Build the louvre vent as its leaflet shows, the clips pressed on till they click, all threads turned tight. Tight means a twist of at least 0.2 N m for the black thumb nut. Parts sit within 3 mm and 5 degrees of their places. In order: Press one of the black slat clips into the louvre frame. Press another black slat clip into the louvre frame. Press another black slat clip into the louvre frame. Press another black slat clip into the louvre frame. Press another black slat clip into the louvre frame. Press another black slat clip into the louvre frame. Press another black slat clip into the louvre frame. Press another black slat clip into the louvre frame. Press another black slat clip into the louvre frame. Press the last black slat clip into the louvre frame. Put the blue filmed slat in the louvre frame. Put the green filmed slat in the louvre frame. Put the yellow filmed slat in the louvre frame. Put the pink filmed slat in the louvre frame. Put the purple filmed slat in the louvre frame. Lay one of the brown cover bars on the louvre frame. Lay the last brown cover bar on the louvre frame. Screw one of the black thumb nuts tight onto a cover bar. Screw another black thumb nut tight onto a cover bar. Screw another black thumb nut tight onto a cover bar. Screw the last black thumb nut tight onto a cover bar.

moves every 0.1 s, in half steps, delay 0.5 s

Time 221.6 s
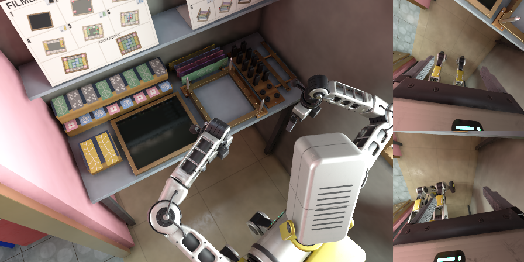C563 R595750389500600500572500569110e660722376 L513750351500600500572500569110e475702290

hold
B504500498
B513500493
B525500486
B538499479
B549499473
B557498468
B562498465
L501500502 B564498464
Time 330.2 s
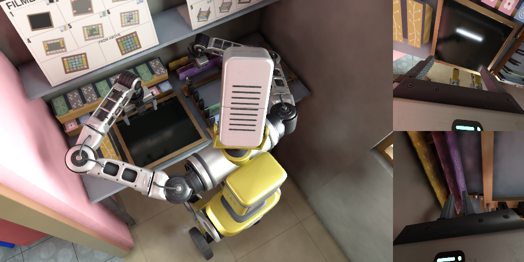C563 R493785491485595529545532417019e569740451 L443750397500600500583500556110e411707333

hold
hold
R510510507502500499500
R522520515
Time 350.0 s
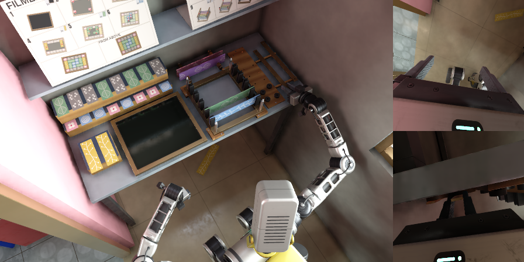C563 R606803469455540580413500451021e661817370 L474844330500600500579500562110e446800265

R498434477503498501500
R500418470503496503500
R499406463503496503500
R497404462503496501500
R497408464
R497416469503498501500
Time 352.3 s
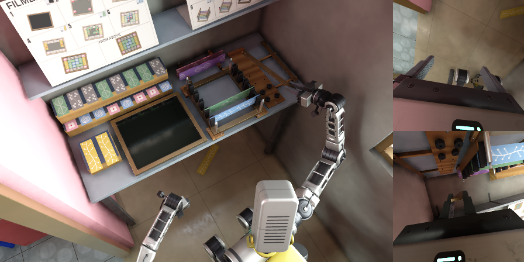C563 R597766442436538567428500431021e651810379 L473856324500600500580500561110e444807257

R477502403500460500500 L495566465500502500500
R483500401500462500500 L495564465500502500500
R486506399499462498500 L495566465500502500500
R491518401498462496500 L496566467500502500500
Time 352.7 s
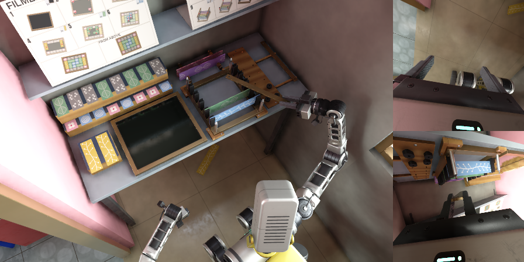C563 R586767421418539543454500411021e653811377 L471872315500600500580500559110e443813249

R496536406499462494500 L498566466500502500500
R499578424501470487500 L498566466500502500500
R500620450500478480500 L498566466500502500475
R501644482500490476500e565516415 L498566466500502500500
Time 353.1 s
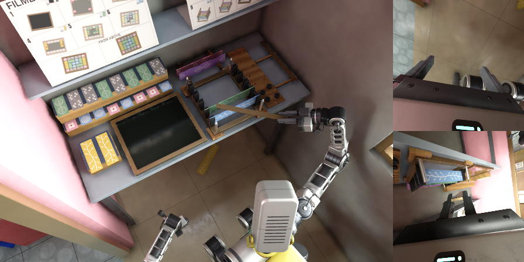C563 R581767400410540518481501402021e655812376 L470886308500600500581500558110e443819242

R504652509501502473500e549512424 L498566466500502500500
R506652524503508472500 L498566466
R508650527503510472500 L500568465500502500500
R507646525501510473500 L503568466
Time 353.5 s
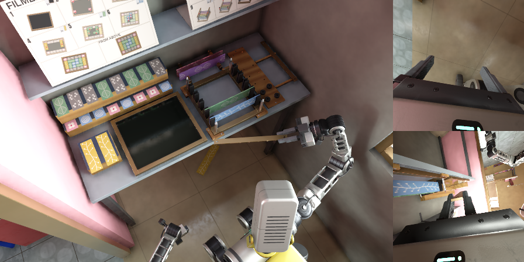C563 R580776381411545495507501400021e661815370 L469901301500600500582500557110e444824237

R507642525501510473500 L501566467500502500500
R506640524500510476500 L503566466e502516504
R507636521500510476500 L503566468500502500500
R504632520500510476500 L503566468
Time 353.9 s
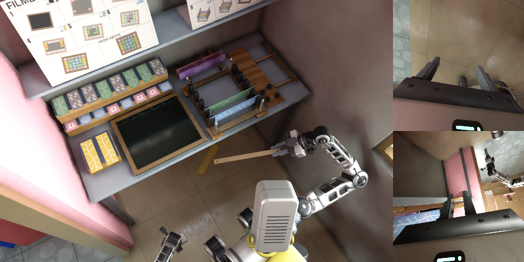C563 R580808380421561493509500400021e672817353 L469915293500600500583500556085e446828233

R502630519500510476500 L503566468
R500628515499510478500e480504544 L503566468501502502500
R499624513499510478500 L503568468
R497622512499510478500 L505568467500502500500
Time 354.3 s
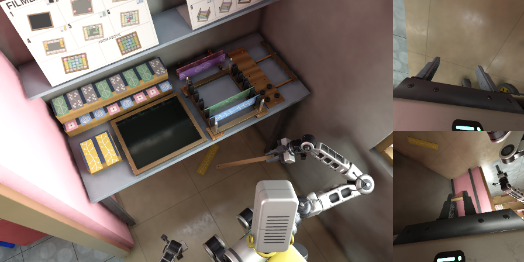C563 R581835385433574499502500400021e675815346 L469928287500600499584500555085e446832233

R496622511497510479500 L505566467
R493616510498510481500 L503566468502502499500
R491614508498510481500 L503566468
R490612507498510481500 L505566467500502500500
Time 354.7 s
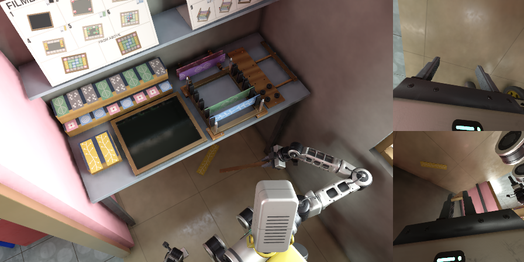C563 R582868389449586503494500400021e672813352 L470944279500600500584500554085e447837235

R491612504496510480500 L505566467e514540516
R493610503496510480500 L503566468500502500500
R492608501496510482500 L503566468
R491602500497510484500 L505566467500502500500
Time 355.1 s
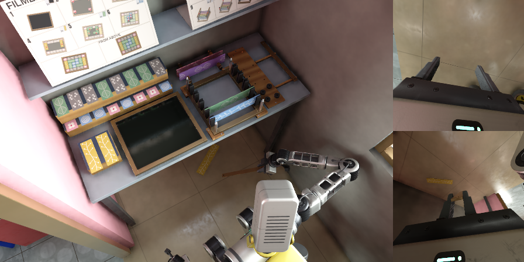C563 R581894392463593505487500401021e665818365 L471959272500600500585500552085e449845237

R493594499497508484500 L504564470
R495572498496506486500 L504554474
R497548497499504492500 L502540479
R498522501 L501522488
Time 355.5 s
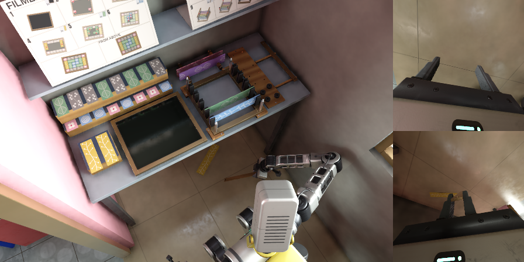C563 R579918393478597504480500402021e653829377 L472973265500600500586500551085e452854239

R500506500
R500498500500500500500
hold
hold
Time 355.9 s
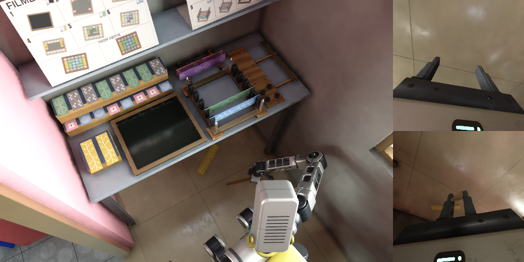C563 R578938392490599503474500404021e641841382 L473987259501600500586500550085e458863241

B508500496
B521500488
B537499480
R500500500498500501500 B549499474
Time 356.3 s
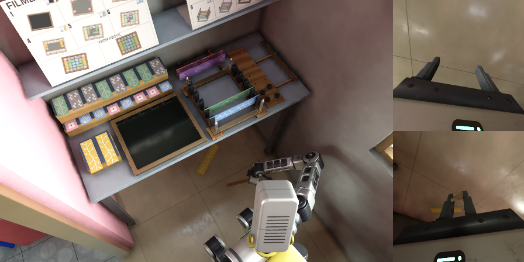C563 R578941392492600503473501404021e639843383 L473989257500600500586500550085e460865241

L500500500500502500500 B557499470
B560498468
L500500500 B558498469
B552498472
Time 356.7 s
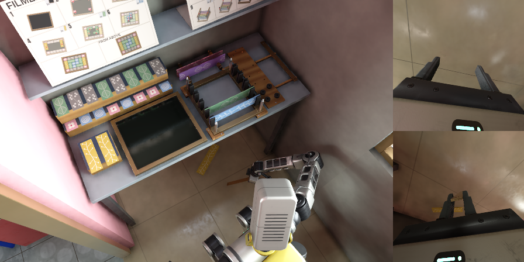C563 R577941395492600503471501404021e639843385 L471989262500600500587500549085e457865245

B543499477
B530500484
Re494494507 B515500492
hold
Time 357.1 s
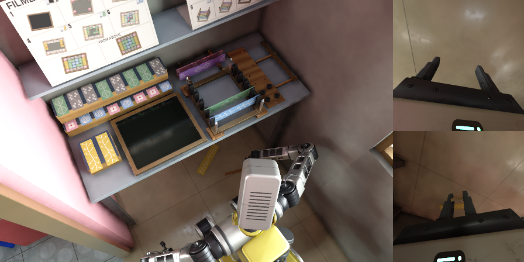C563 R574941413492600503463500407021e634843397 L456989289500600500591500541085e441865274

hold
hold
hold
hold
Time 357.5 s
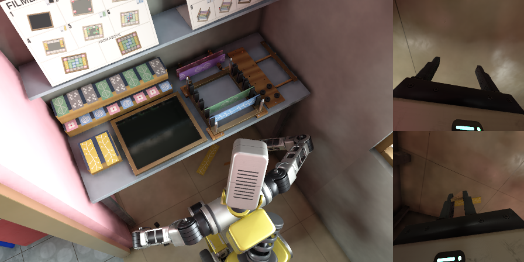C563 R572941427492600503457500410021e631843407 L446989312500600500594500534085e430865298

R499506518502502504500
R498516540504504505500
R496526565506508508500
R493532584507510512500
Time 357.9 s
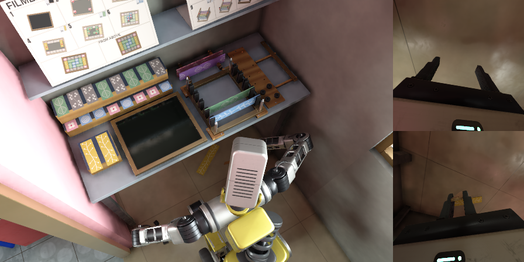C563 R572941428492600504457500410021e631842409 L446989313500600500594500534085e430865299

R494536596508512514500
R495536598511512515500
R494536596511510515500
R495534588508510514500
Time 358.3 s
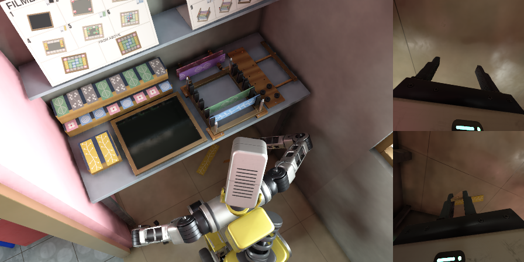C563 R572942431491599504456500410021e630842409 L446989313500600500594500534085e430865299

R497524567507508510500
R498516545505506507500
R499508522
hold
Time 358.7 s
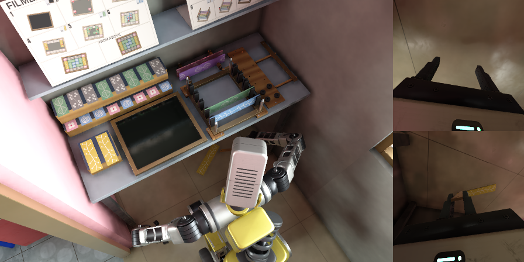C563 R571950451481598511448500415021e623848411 L446989313500600500594500534085e430865299

hold
hold
hold
R500510500
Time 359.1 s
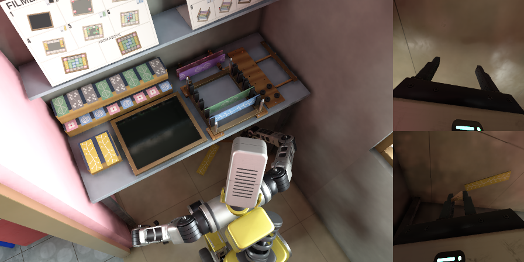C563 R570955465475595517443500418021e614855412 L446989313500600500594500534085e430865299

R498520501
R497526499
R497522499
R495518493
R493514488502498499500
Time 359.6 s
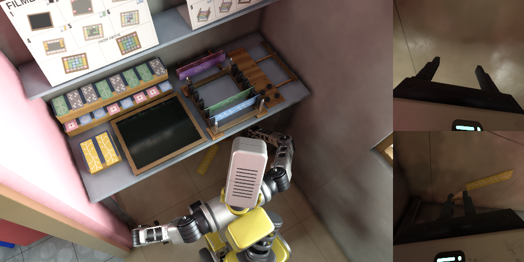C563 R570956467475595518443500418021e614856412 L446989313500600500594500534085e430865299

R487508481499496498500
R485502476496496495500
R484498474496496495500
R484498474496494495500
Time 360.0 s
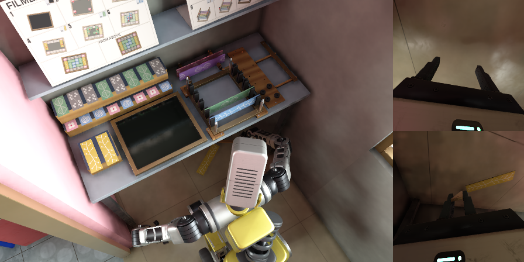C563 R570961466474595517443500418021e610859411 L446989313500600500594500534085e430865299

R483498472
R482496473495494498500
R484498474497494497500
R482498475
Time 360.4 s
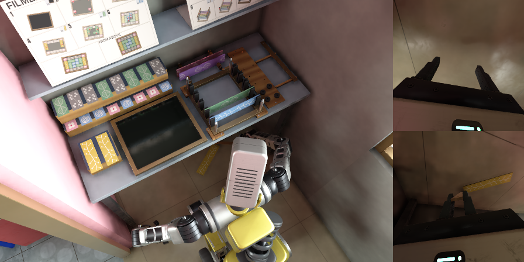C563 R567962463475595518444501417022e610860411 L446989313500600500594500534085e430865299

R482498475497496497500
R482496473495494498500e494492507
R482496473497494497500
R482496475498494496500
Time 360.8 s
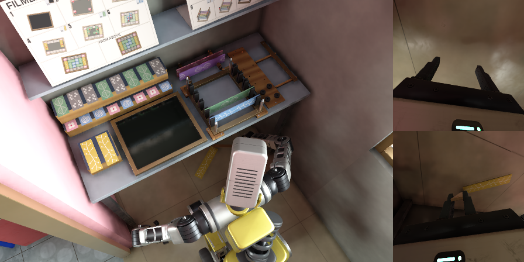C563 R563962458476596516447500415021e611858412 L446989313500600500594500534085e430865299

R482498475497496497500
R482498473495496498500
R482498473497494497500
R482498473
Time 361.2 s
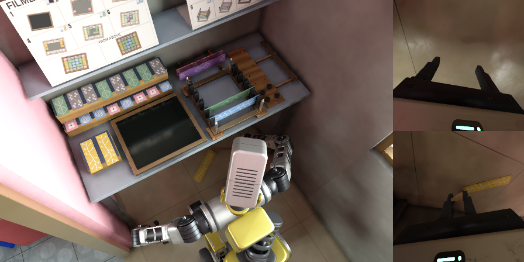C563 R559961452477596514449500414021e611857413 L446989313500600500594500534085e430865299

R483498477497496497500
R487498480497496497500
R492498486
hold
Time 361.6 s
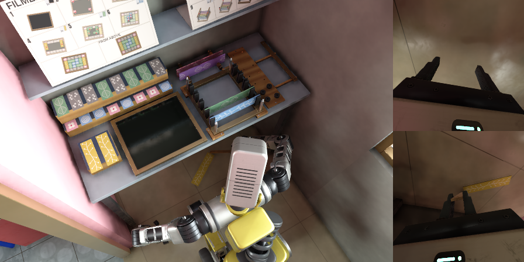C563 R556960448478597513452501412021e611856413 L446989313500600500594500534085e430865299

hold
hold
R493500488497498499500
R486500478497496499500
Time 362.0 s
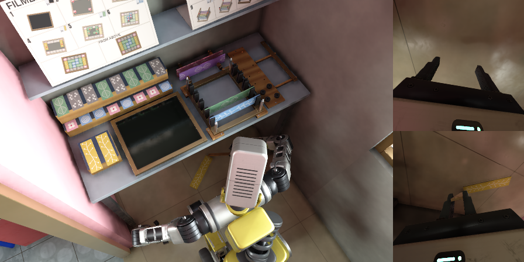C563 R552960443479597512454501411021e610856413 L446989313500600500594500534085e430865299

R480498469
R482498469498496496500
R480498469
R482498469497496499500
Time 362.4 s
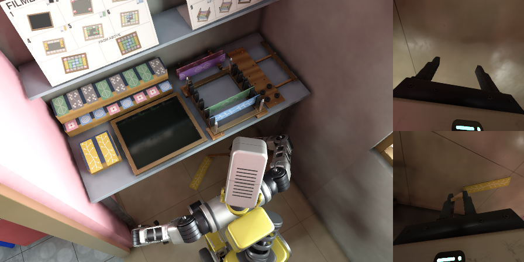C563 R552960443479597512454501411021e610856413 L446989313500600500594500534085e430865299

R484498468496496500500
R482498469497496497500
R481498471
R480498469497496499500
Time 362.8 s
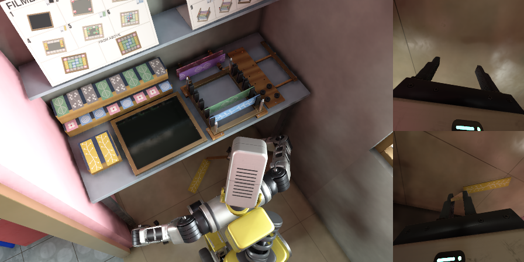C563 R548959437480597511456501410021e609857413 L446989313500600500594500534085e430865299

R481498467497494499500
R480498469497496497500
R483498472e486502504
R486498478497496497500
